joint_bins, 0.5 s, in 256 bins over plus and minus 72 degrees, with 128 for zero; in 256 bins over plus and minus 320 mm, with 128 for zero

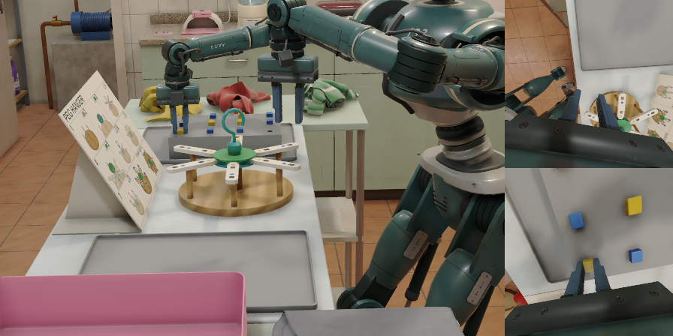R joints 80 63 -85 67 -94 85 -65, 506 -496 79, -1 -1 -100, -94 35 0, 17. L joints 102 34 -82 100 -78 102 -59, 441 123 259, 0 0 -100, 80 -60 0, 30. Torso joints 384. Base. Camera 1038 1613 697, -31 -89 -32, -94 34 -3

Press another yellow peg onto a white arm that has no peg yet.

134 129 130 130 128 136 128 0 128 128 128 128 128 128 128 70 128 128 128 128
